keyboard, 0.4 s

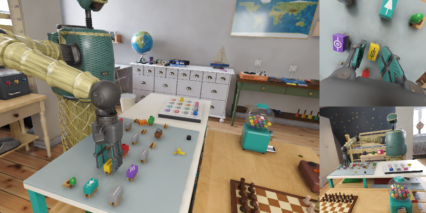R -148 393 521, 1 100 -1, -95 1 31, 44. Base. Camera 441, 2 34 94, 100 -5 0

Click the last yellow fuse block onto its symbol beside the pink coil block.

> f1 x41
